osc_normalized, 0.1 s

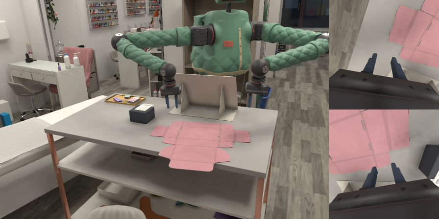R 499 -564 121, 4 7 -100, -46 -88 -8, 40. L 706 -164 143, -4 -6 -100, -41 -91 7, 40. Base. Camera 1911 -953 671, -91 22 -36, 25 97 -4

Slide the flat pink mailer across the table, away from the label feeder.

[-0.008, 0.008, -0.090, 0.000, 0.000, 0.000, 0.27, -0.052, -0.108, -0.093, -0.001, -0.012, -0.017, 0.27, 0.000, 0.000, 0.000]
